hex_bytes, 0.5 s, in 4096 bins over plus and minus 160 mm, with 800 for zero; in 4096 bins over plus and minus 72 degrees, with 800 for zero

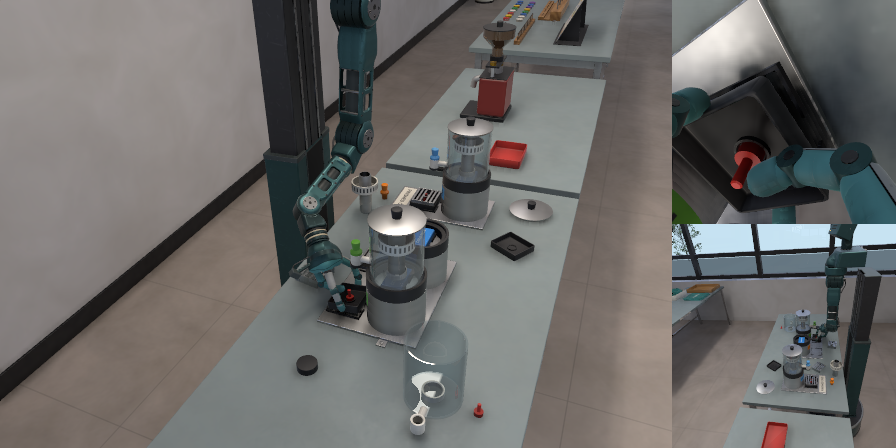R -42 978 1192, 30 94 -18, -7 21 98, 75, tips 0 -62 151, -13 -7 126, -53 30 152. Base. Camera 1008, -3 54 84, 100 5 0

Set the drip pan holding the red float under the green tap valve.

81184F8127D3817808978800800800800800800800800800800800800
